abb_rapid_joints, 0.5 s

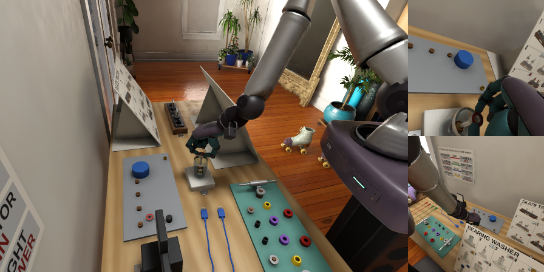R joints 60 54 34 124 19 -32 -48, 450 -178 107, 3 -1 -100, 94 -34 3, 8, tips 17 30 107, 18 62 109, 6 44 65, -10 42 58, -22 42 52. Torso joints 802. Base. Camera 497 379 562, -7 -83 -56, -100 3 8
MoveAbsJ [60.4,54.5,34.1,124.1,19.4,-31.8,-48.1], vmax, fine, tool0;
g_MoveTo 8.2;
Set_thumb [16.9,30.0,107.0];
Set_index [18.1,62.0,108.7];
Set_middle [6.2,44.3,64.6];
Set_ring [-9.8,42.4,57.6];
Set_little [-21.7,41.6,52.1];
Set_torso [802.0];
Set_base [0.0,0.0,0.0];

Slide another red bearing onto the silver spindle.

MoveAbsJ [59.7,56.8,33.2,123.2,18.5,-33.3,-48.1], vmax, fine, tool0;
g_MoveTo 0.0;
Set_thumb [16.3,32.1,105.6];
Set_index [19.0,56.4,106.1];
Set_middle [6.1,44.4,64.5];
Set_ring [-9.9,41.7,57.5];
Set_little [-21.1,41.1,52.2];
Set_base [-0.1,0.0,0.0];
